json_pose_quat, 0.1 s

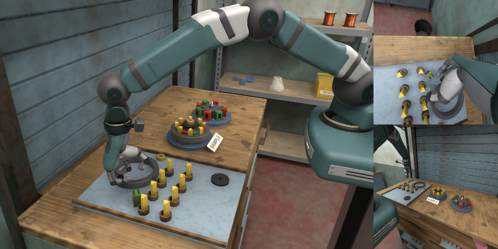R 566 286 101, -47 -39 -79, 60 51 -61, 16, tips 17 25 107, 17 69 108, 6 43 74. Base. Camera 270 846 571, 25 -85 -46, -95 -30 3
{"arm": {"position": [0.566, 0.286, 0.101], "rotation": [0.136, -0.397, -0.859, 0.292], "gripper": 0.016, "thumb": [0.017, 0.025, 0.107], "index": [0.017, 0.069, 0.108], "middle": [0.006, 0.043, 0.074]}, "base": [0.000, 0.000, 0.000]}

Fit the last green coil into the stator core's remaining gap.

{"arm": {"position": [0.566, 0.289, 0.089], "rotation": [0.133, -0.401, -0.859, 0.288], "index": [0.018, 0.069, 0.108], "middle": [0.006, 0.044, 0.075]}}
